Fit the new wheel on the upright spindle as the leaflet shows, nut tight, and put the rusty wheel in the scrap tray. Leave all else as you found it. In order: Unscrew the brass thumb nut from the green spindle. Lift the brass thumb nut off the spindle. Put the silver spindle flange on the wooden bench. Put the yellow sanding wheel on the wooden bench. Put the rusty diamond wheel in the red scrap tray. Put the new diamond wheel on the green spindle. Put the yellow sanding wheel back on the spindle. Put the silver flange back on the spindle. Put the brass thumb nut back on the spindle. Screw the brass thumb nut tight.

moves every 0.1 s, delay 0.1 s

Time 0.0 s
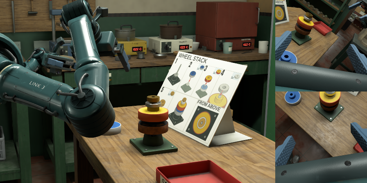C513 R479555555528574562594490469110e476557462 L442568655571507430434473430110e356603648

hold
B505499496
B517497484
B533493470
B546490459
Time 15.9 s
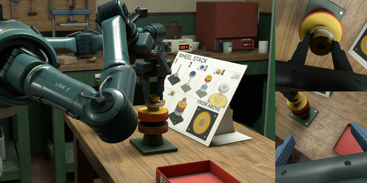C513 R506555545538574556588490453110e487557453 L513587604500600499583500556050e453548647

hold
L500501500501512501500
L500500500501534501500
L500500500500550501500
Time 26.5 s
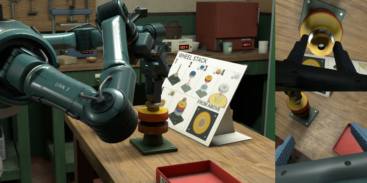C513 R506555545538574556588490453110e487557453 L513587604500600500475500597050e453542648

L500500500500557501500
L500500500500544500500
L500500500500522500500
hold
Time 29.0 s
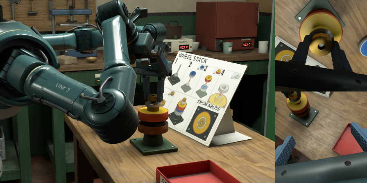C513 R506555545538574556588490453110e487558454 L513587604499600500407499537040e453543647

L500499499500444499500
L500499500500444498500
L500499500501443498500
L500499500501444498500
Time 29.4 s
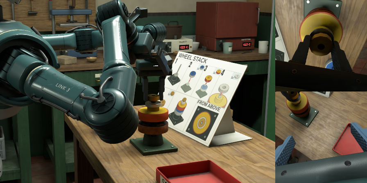C513 R506555545538574556588490453110e487558454 L513587604499600499406499466040e453543647

L500499500501444498500e501504500
L500499500501443498500
L500499500501443498500
L500499500501444499500
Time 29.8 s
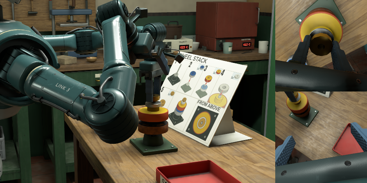C513 R506555545538574556588490453110e487558454 L513587604499600499470499404040e453545647

L500498500501444499500
L500498500501444499500
L500498500501443499500
L500498500501443499500
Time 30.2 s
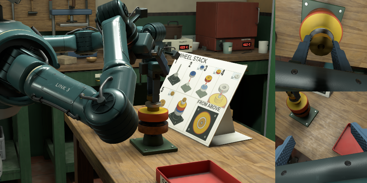C513 R506555545538574556588490453110e487558454 L513587604500600499541499409040e453545647

L500498500501444499500
L500498500501444499500
L500498500501443499500
L500498500500444499500
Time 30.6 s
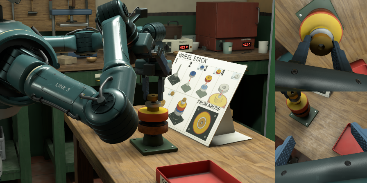C513 R506555545538574556588490453110e487558454 L513587604500600500597500478040e453546647

L500498500500444499500
L500498500500447499500
L500498500500466499500
hold
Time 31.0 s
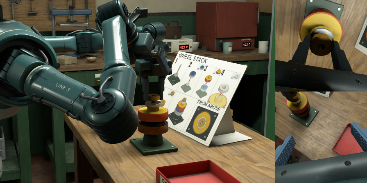C513 R506555545538574556588490453110e487558454 L513587604500600500589501546040e454546647

hold
hold
L500498500500500499510
hold
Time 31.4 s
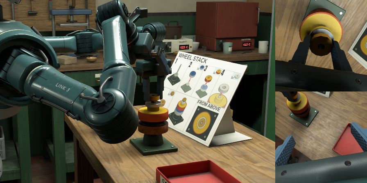C513 R506555545538574556588490453110e487558454 L513587604499600500583501555040e454546647

hold
hold
L500501500501512500500
L500500500501534501500
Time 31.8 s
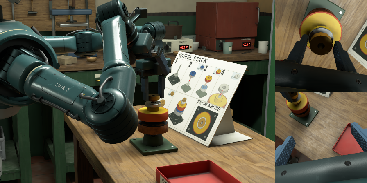C513 R506555545538574556588490453110e487558454 L513586604500600500587500550050e453546647

L500500499500550501500
L500501500500555501500
L500501500500557500500
L500500500500556500500
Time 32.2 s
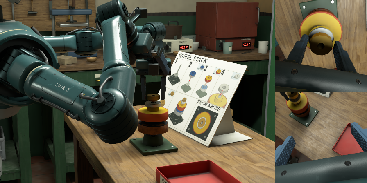C513 R506555545538574556588490453110e487558454 L513586604500600500597500476050e453545647

L500500500500556501500
L500500500500556501500
L500500500500557500500
L500500500500557500500
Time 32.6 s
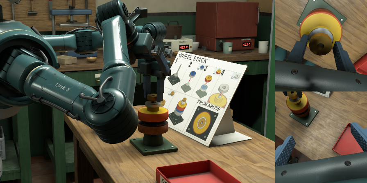C513 R506555545538574556588490453110e487558454 L513586604500600500557500418050e454544647

L500500500501557500500
L500500500501556500500
L500500500500556501500
L500500500500556501500
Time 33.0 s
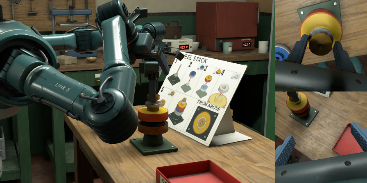C513 R506555545538574556588490453110e487558454 L513586604500600500478500402050e453543647

L500500500500556501500
L500500500500557500500
L500501500500556500500
L500501501500556501500
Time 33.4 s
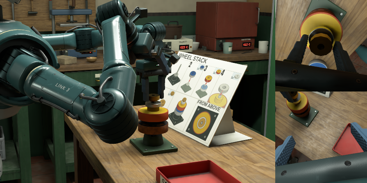C513 R506555545538574556588490453110e487558454 L513586604500600500414500450050e453543647

L500500501500556501500
L500500500500557501500
L500500500500556500500
L500500500500556500500
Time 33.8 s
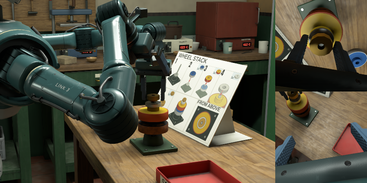C513 R506555545538574556588490453110e487558454 L513587604500600500404500529050e453542647

L500500500500556500500
L500500500501556501500
L500500500501556501500
L500500500500556501500
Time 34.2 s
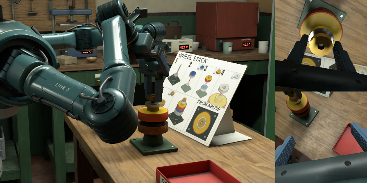C513 R506555545538574556588490453110e487558454 L513587604500600500465500594050e453542647

L500500500500556500500
L500500500500556500500
L500500500500545501500
L500500500500522501500
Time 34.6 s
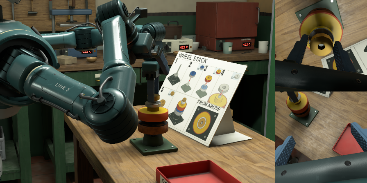C513 R506555545538574556588490453110e487558454 L513587604500600500540500592050e453541648

hold
hold
L500500500500500500460
L500500500500500500460
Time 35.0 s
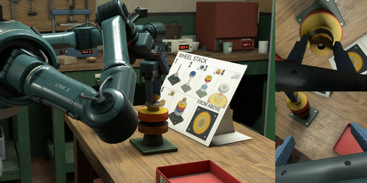C513 R506555545538574556588490453110e487558454 L513587604500600500544500590050e453541647

L500500500500500500460
L500500500500500500460
hold
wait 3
L500500500500478499500e501505500
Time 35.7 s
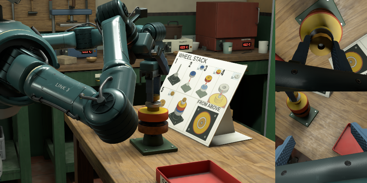C513 R506555545538574556588490453110e487558454 L513587604500600500544500590040e453541647

L500500500500456499500
L500500500500446499500
L500500500500445499500
L500499500500446499500
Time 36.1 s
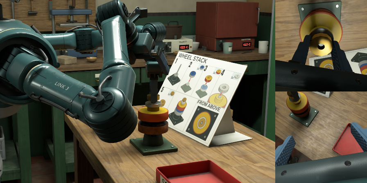C513 R506555545538574556588490453110e487557453 L513587604499600500485500599040e453543647

L500499500500446499500
L500499500501446499500
L500499500501445499500
L500499500501445499500
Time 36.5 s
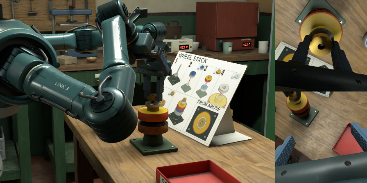C513 R506555545538574556588490453110e487557453 L513586604499600500419500559040e453543647

L500499500501445499500
L500498500501445499500
L500498500501446499500
L500498500501445498500
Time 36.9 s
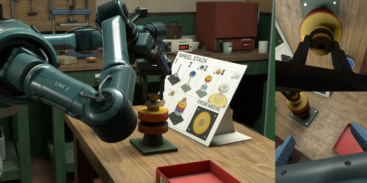C513 R506555545538574556588490453110e487557453 L513586604499600499402499483040e453543647

L500498500501446498500
L500498500501446498500
L500498500501445498500
L500497500501445498500
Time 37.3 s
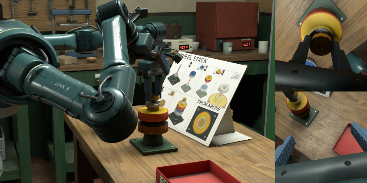C513 R506555545538574556588490453110e487557453 L513586604499600499452499412040e453544647

L500497500501446499500
L500497500501446499500
L500497500501445499500
L500497500501445499500
